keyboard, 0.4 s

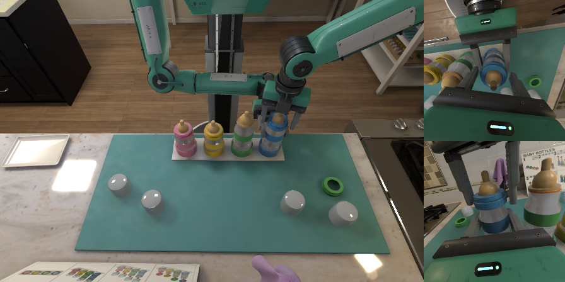R 179 561 448, -1 4 -100, -100 0 1, 58. L 181 514 452, 0 100 0, 95 0 -32, 73. Base. Camera 668, -2 80 60, 100 2 0

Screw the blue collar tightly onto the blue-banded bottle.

R> x8 L> w1 q43
